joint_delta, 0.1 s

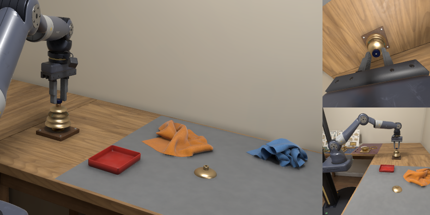R joints -6 60 39 0 81 -64, 683 71 921, 0 0 -100, -94 34 0, 33. Torso joints 463. Base. Camera -688 -541 1403, 93 19 -31, 22 -97 8

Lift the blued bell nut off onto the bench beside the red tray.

R500499501500500774500 B500500500
